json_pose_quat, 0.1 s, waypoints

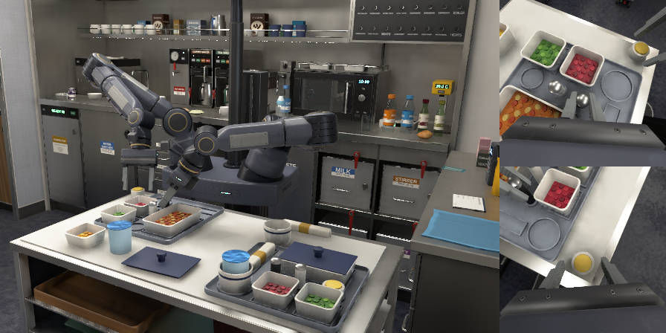R 381 -156 36, 40 18 -90, 41 -91 0, 69. L 482 8 45, 14 -53 -83, -97 -25 0, 21. Base. Camera 1530 689 491, -90 -36 -26, -38 93 2
{"right": {"position": [0.381, -0.156, 0.036], "rotation": [0.047, -0.953, -0.205, -0.220], "gripper": 0.069}, "left": {"position": [0.482, 0.008, 0.045], "rotation": [0.175, 0.757, -0.587, 0.228], "gripper": 0.021}, "base": [0.000, 0.000, 0.000]}

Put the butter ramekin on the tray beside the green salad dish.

{"right": {"position": [0.382, -0.155, 0.034], "rotation": [0.046, -0.953, -0.202, -0.220], "gripper": 0.052}, "left": {"position": [0.482, 0.009, 0.044], "rotation": [0.174, 0.759, -0.585, 0.226], "gripper": 0.016}, "base": [0.000, 0.000, 0.001]}
